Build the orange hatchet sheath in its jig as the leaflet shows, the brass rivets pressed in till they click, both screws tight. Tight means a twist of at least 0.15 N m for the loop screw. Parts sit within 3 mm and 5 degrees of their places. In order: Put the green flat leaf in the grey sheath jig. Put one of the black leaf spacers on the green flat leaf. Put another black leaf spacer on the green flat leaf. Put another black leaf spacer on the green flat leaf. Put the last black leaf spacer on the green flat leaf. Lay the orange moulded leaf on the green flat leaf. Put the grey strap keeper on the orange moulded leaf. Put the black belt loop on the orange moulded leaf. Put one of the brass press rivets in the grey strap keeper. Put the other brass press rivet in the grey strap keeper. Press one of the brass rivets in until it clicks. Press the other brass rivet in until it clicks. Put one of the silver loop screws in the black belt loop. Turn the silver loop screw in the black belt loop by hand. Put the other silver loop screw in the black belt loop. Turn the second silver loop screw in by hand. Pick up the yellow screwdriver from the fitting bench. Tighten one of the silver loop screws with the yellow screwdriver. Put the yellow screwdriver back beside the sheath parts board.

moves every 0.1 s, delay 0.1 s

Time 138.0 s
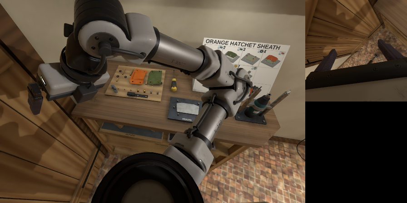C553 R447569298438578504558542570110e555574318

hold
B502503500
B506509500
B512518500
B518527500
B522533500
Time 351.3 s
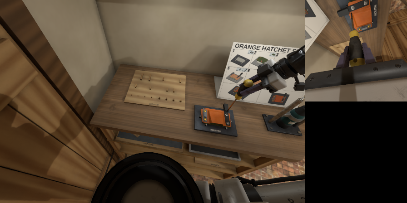C553 R587606347455589510479500402033e584547257

R465505532498473476500e494501537
R465509528501471474500e495504531
R468513523504470474500e495501522
R471515519506470475500e498505515
R476518515509470476500e500505506
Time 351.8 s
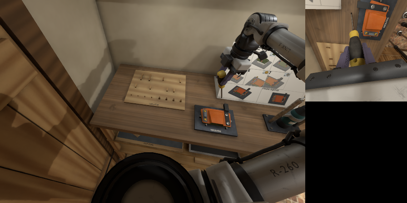C553 R570610361496600499529500404033e581548271

R479521513512470477500e501502499
R485524511514470478500
R490526511516470479500
R496530512519470481500
R500533514521470484500
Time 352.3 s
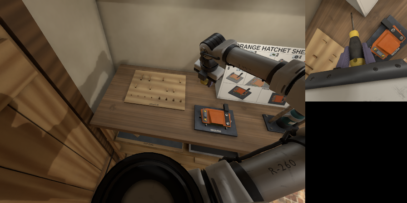C553 R562623367528591531574500433033e583551268

R503536518522470487500
R506539522523470489500
R507541525522473491500
R507541526519477494500
R504536523514484497500
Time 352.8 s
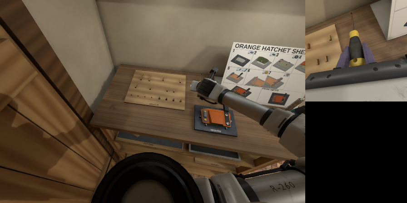C553 R563641379517565574597500478033e589577257

R502530518508491498500e497553496
R502522510504497499500e496542496
R503516504e496530496
R502512500e497519496
R501510500e497516497
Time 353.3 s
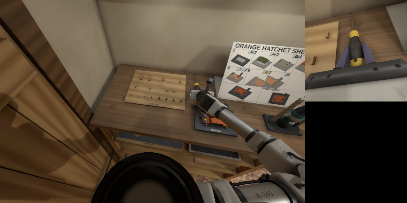C553 R564653386509556582599500490033e588595255

R501507500e498511497
hold
hold
hold
R499500500500500500513
hold
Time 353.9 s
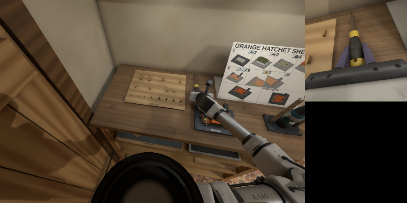C553 R564656385509556582599500489033e587598254

hold
hold
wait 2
R500496500
R500489500
R500479498
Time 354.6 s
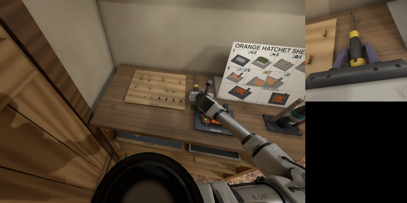C553 R564655386509556582599500489046e587596254

R499470495
R496463491e505470492
R493460486e505467487
R491460482e503469485
R490464481e502472483
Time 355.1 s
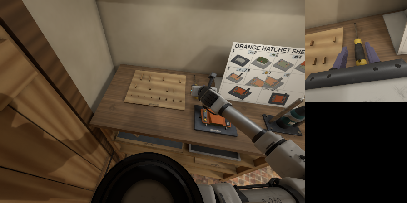C553 R562638381509556582599500489046e590583249

R492470484e501475486
R494479488
R496487493
hold
R500499500
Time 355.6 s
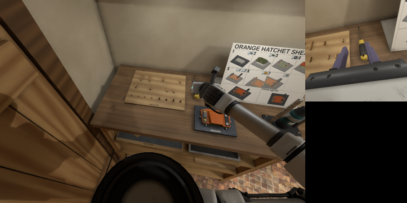C553 R558627374509556582599500489046e590576244

hold
hold
hold
hold
hold
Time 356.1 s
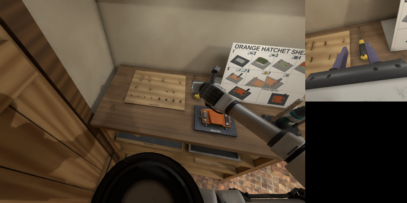C553 R558627374509556582599500490046e590576244

hold
hold
hold
hold
hold
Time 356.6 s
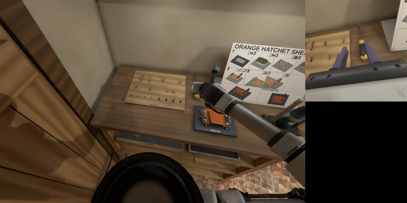C553 R558627374509556582599500489046e590576244

done
